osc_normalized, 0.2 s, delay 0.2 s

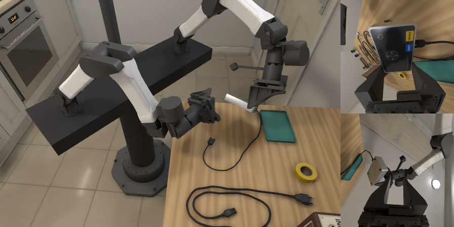R 451 39 168, 9 99 12, -46 -7 88, 34. L 561 137 125, 33 -55 -77, -13 78 -61, 70. Camera 780 -448 681, -51 47 -72, 69 72 -2

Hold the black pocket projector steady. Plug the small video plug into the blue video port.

[0.000, 0.000, 0.000, 0.000, 0.000, 0.000, 0.10, -0.020, -0.007, -0.037, 0.145, -0.064, -0.155, -0.58]
